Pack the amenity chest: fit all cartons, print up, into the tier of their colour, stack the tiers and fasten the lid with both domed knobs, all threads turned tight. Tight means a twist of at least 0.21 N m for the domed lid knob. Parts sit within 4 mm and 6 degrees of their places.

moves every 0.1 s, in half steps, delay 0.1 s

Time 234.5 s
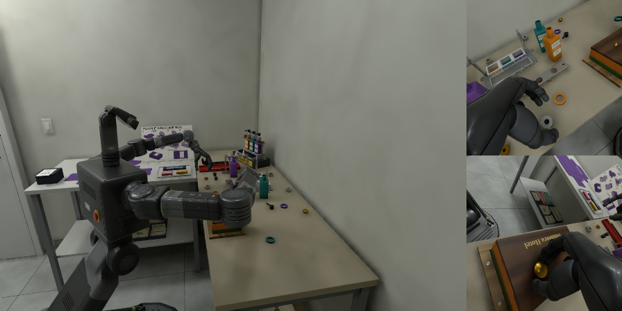C519 R496658511500600499418501557032t515523625i524570626m506570625r490540566l478539559e504603425 L454646611493594466400493500050t515486625i524421625m506421625r490460566l479461560e361609603

R498502499500386500500
R498502499498386499500e506488601
R498504499498390499500e499482592
R498500499499390497500
R498500499499390497500e492480574
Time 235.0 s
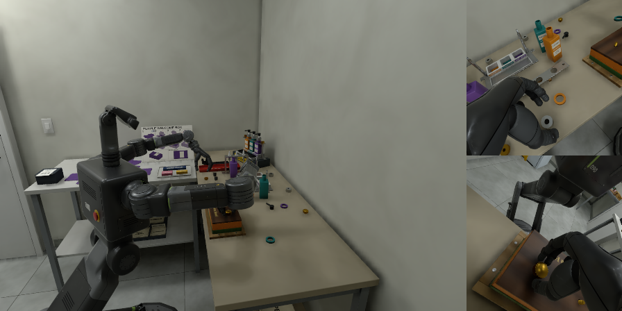C519 R496659511500600500406500465032t515523625i524570626m506570625r490540566l478539559e506602449 L454646611493594466400493500050t515486625i524421625m506421625r490460566l479461560e361609603

R498502499500392500500e489472563
R498500499500426500500
hold
hold
hold
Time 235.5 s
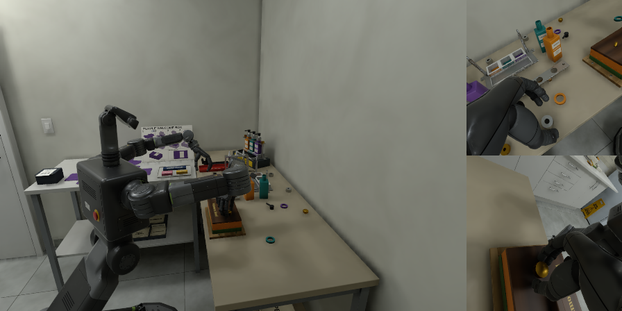C519 R495660511500600500452500412032t515523625i524570626m506570625r490540566l478539559e505597461 L454646611493594466400493500050t515486625i524421625m506421625r490460566l479461560e361608603

hold
Rt500506500i500494500m500495500
hold
Rt500506500i500493500m500495500
Rt500505500i500498500m500495500
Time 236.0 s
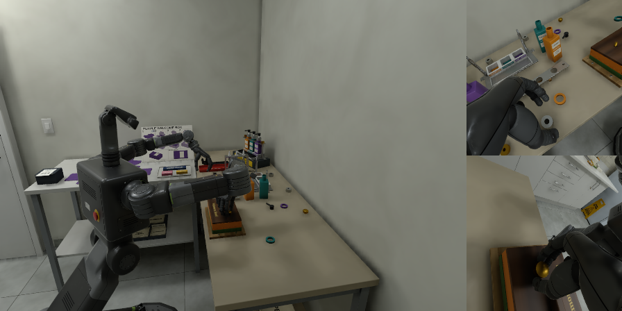C519 R495660511500600500452500412024t515527625i524566626m506566625r490540566l478539559e505597461 L454646611493594466400493500050t515486625i524421625m506421625r490460566l479461560e361608603

Rt501506499i499495499m500497499
Rt502519493i498489496m500492496r500500498l501500498
Rt503527489i498485494m500488494r500500497
Rt503525490i498486495r500500497l501500497
R498496499500518500500t503526491i498485496r500500497
R499496497500560500500r500500497l501500498
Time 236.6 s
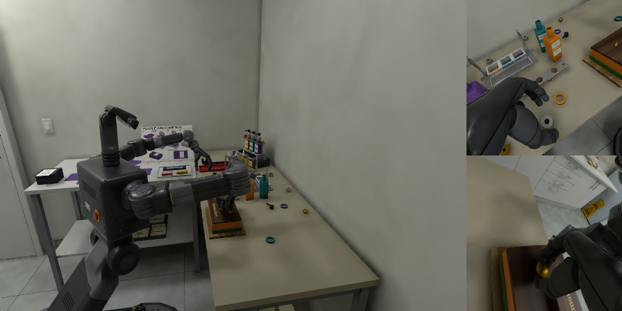C519 R495660511500600500452500413018t515530624i524564625m506563625r490540564l479540557e505597461 L454646611493594466400493500050t515486625i524421625m506421625r490460566l479461560e361609603

R499496497501596498500r500500497l500500498e507506456
R499496497501612498500
R498496499500614500500t504529488i496484494m499487494r500500497l500500498e505506424
R498496499502614501500t505532486i496482493m499485493l500501498
R498496499503616499500t506534485m499484493r500501497l500501498e496504403
